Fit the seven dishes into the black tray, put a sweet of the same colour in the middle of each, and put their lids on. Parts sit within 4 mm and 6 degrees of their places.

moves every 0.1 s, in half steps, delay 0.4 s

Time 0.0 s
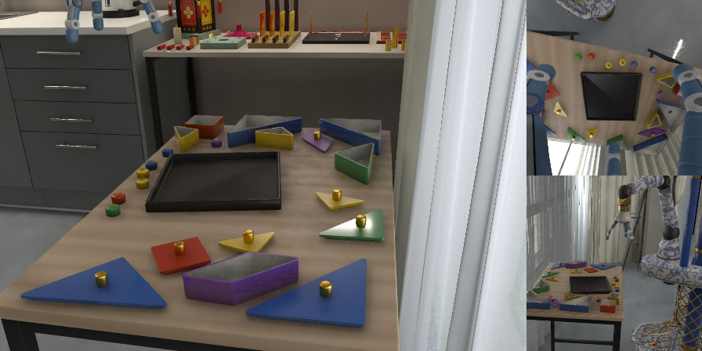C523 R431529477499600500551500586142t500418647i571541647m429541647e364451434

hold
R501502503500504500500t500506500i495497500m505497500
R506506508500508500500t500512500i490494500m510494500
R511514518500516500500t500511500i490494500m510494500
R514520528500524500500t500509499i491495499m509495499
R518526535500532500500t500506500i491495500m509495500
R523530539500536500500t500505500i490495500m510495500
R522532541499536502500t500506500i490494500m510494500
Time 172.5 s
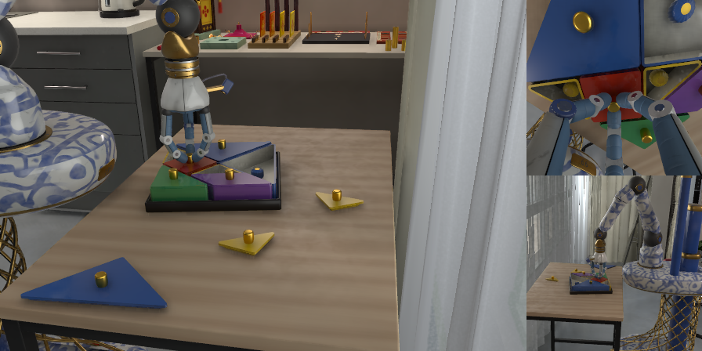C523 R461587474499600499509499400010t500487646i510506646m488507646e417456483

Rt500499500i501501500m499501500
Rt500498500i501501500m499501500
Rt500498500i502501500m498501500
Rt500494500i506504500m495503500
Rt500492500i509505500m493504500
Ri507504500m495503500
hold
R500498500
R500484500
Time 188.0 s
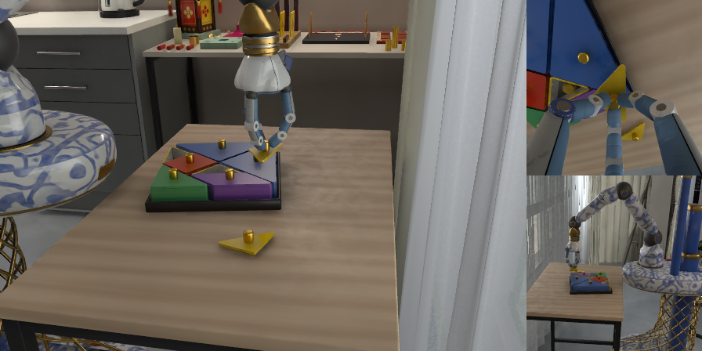C523 R495576458500600500549500413010t500487646i511506646m489506646e433464476

R474500508500536500500
R474500508500538500500e484494518
R473500510499538502500e485496518
R475500511499538502500t500512494i486491491m515490490e484494516
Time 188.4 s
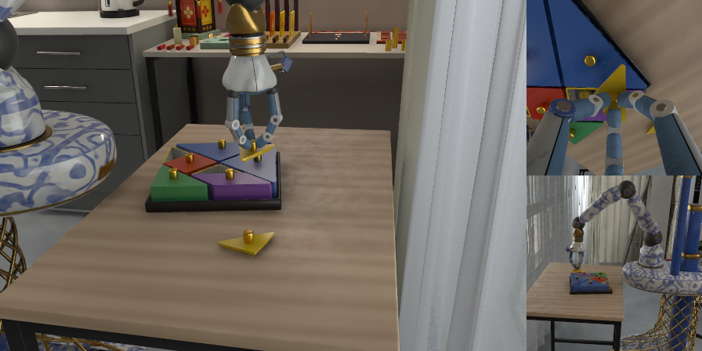C523 R490576459500600500522500403010t500487646i511506646m489506646e429462479

R474500508502536501500e485494512
R474502508502536501500e485494512
R474502508500538500500
R476502509499538502500
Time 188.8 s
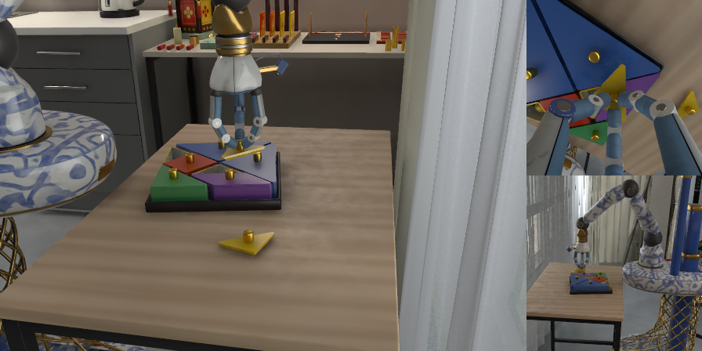C523 R484576461500600499494499400010t500487646i511506646m489506646e426461482

R477502507499534502500
R479504506500530500500
R485506506500522500500
R491506503500514500500
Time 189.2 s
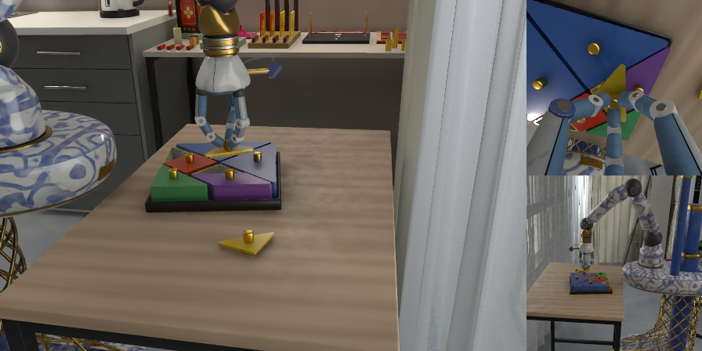C523 R479577463500600500467500406010t500487646i511506646m489506646e422459484

hold
R497500501500502500500
hold
hold
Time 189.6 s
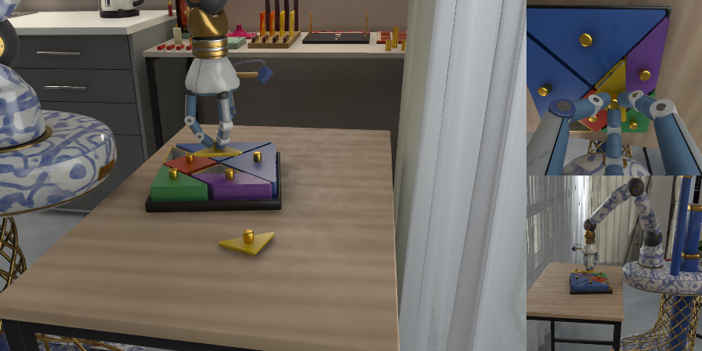C523 R474578464499600500447500415010t500487646i511506646m489506646e420459486

R501512498
R499526497500502500500
R499534497
R499532497502502501500
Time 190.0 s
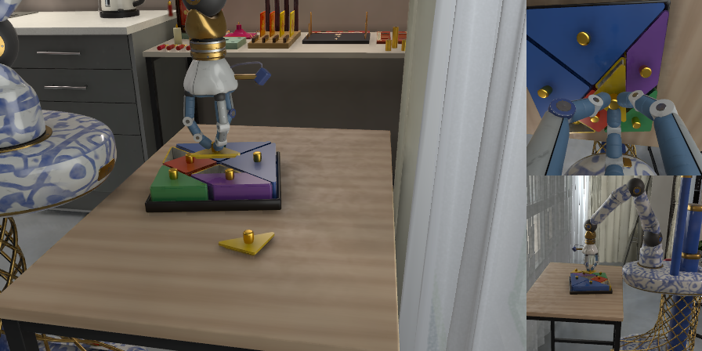C523 R474578465499600500444499417010t500487646i511506646m489506646e420459486

R501526498
R500520500
R499510504
R497502503
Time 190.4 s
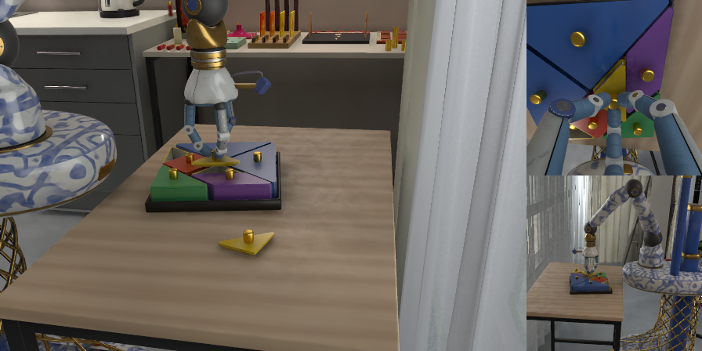C523 R474583464499600500443499418010t500487646i511506646m489506646e423461487

R497502503
hold
R500504500
hold
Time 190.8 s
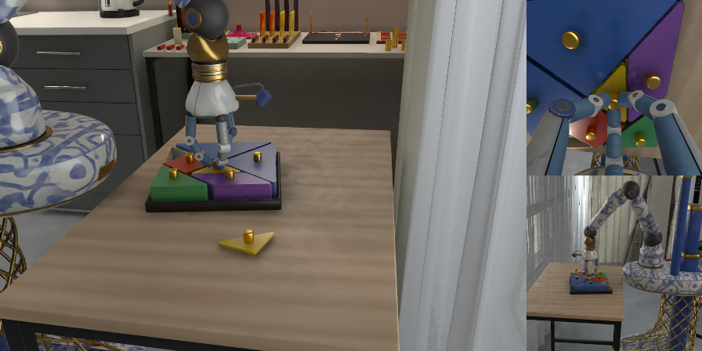C523 R474587464499600501443500418009t500487646i511506646m490506646e426463487

hold
Rt500509495i490494494m511493493
Rt500503499i496498498m504497498
Rt500499500i501500500m499500500
Rt500499500i501500500m499500500
Rt500498500i501501500m499501500
Rt500498500i502501500m498501500
Rt500494500i505503500m494504500
Rt500492500i508505500m491505500
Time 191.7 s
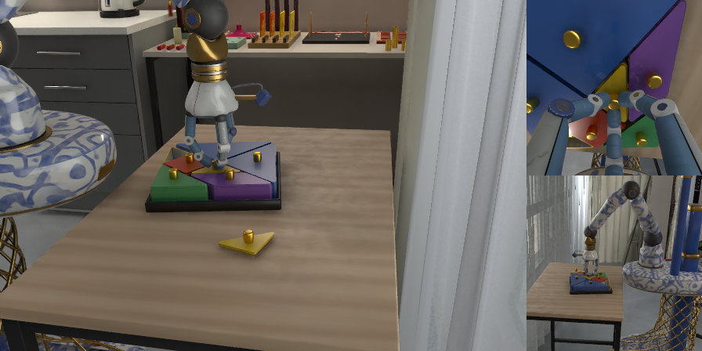C523 R473587465499600501443500418012t500485646i512507646m488506646e426462487

Ri506504500m493504500
R500500500
R500498500
R500488500
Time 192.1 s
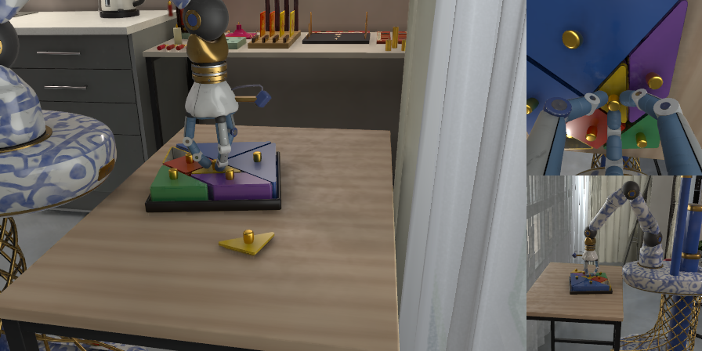C523 R473588465499600501443500418020t500481646i516508646m485509646e426463487

R499474497
R503460486
R508452469
R519462443500498500500
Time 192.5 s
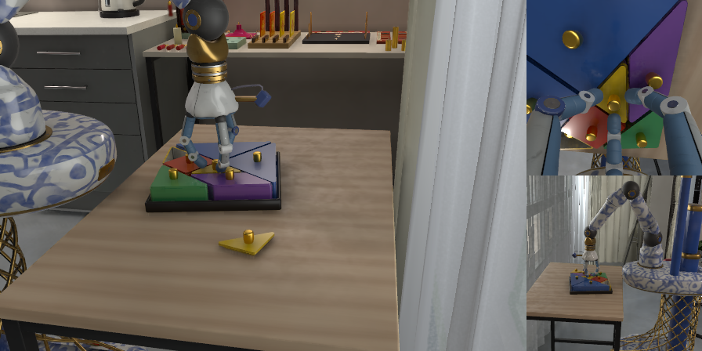C523 R473587465499600501443500418031t500476646i520512646m479512646e426463487

R525478418498496499500
R530492405498496499500
R528496404500496500500
R527500406500496500500
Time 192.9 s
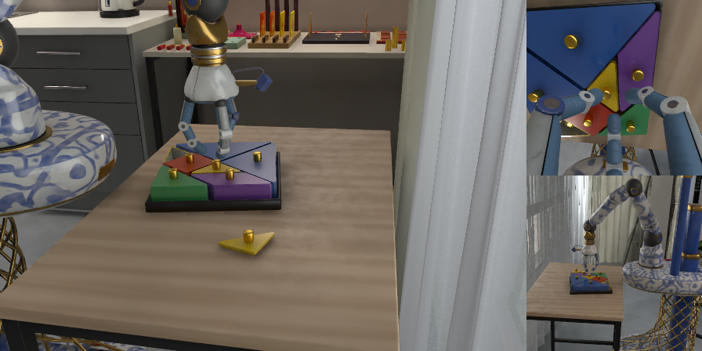C523 R475579460499600501443500418032t500476646i520512646m479512646e422460485

R527502406498496499500
R529508408498496499500
R528518410498496499500
R524532424500496500500
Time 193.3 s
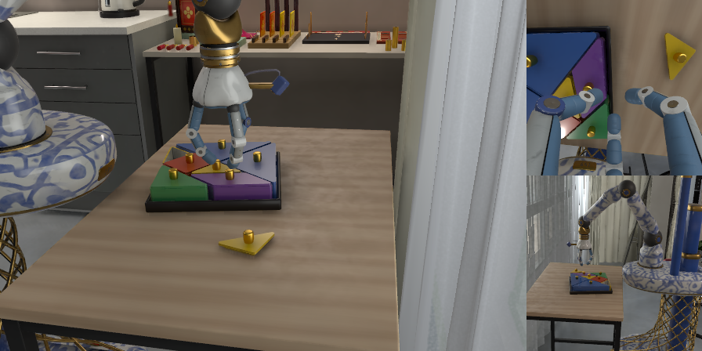C523 R481577440499600501446500416032t500476646i520512646m479512646e429462477

R517542442501496498500
R509538467499498497500
R503530486
R501516496
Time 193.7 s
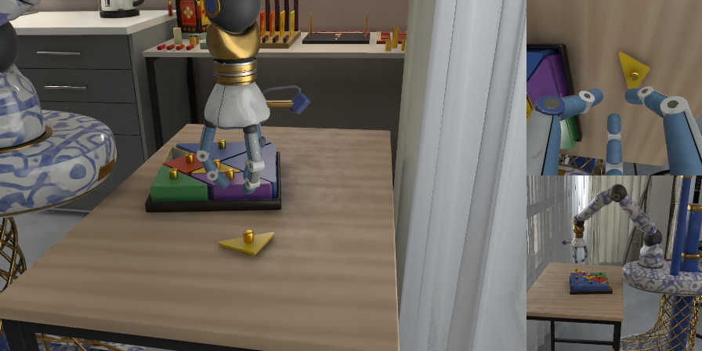C523 R487580421498600500448499414032t500476646i520512646m479512646e439469468

hold
hold
hold
R502510501t500503500i497498500m504498500
